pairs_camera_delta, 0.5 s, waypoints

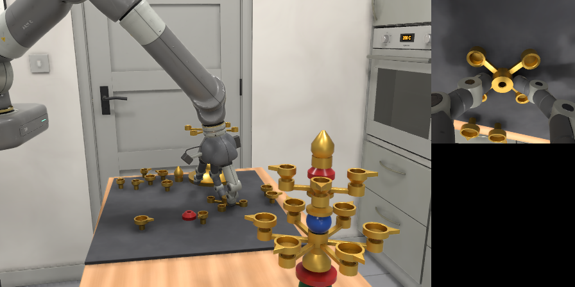R 28 138 1084, 17 93 32, -44 -22 87, 25, tips 0 -26 176, 30 124 158, 0 22 178, -30 122 159. Base. Camera 438, -2 -97 -25

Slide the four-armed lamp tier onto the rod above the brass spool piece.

position x=-7 y=-16 z=-4 rotation rx=+0.0 ry=-1.4 rz=-0.3 grip=-17 thumb thumb_x=+0 thumb_y=+13 thumb_z=-4 index index_x=+0 index_y=-13 index_z=+10 middle middle_x=+0 middle_y=-18 middle_z=-8 ring ring_x=+0 ring_y=-11 ring_z=+8
